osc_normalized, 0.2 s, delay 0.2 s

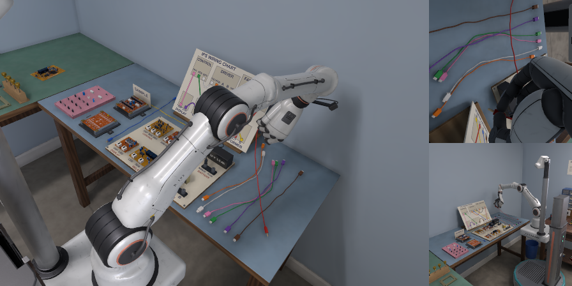R 736 2 1015, 38 61 -69, -80 -15 -58, 0, tips 25 54 155, 27 77 157, 9 63 93, -14 60 82, -31 58 75. Base. Camera -134 -354 1719, 62 42 -66, 63 -77 11

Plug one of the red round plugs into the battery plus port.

[-0.154, 0.100, -0.036, 0.171, 0.063, -0.124, 0.99, 0.000, 0.000, 0.000, 0.004, -0.006, -0.006, 0.000, 0.006, -0.006, 0.000, 0.000, 0.000, 0.000, 0.000, 0.000, 0.000, 0.000, 0.000]
